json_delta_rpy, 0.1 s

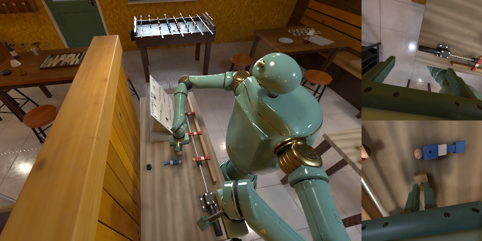R 428 -99 56, 0 0 -100, 100 0 0, 11. L 359 359 333, 0 0 -100, 0 -100 0, 110. Base. Camera 506 452 926, -11 -67 -74, -99 17 -1

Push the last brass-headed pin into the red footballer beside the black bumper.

{"right": {"position": {"x": 0.5, "y": 0.5, "z": 14.0}, "grip": 0.00}}
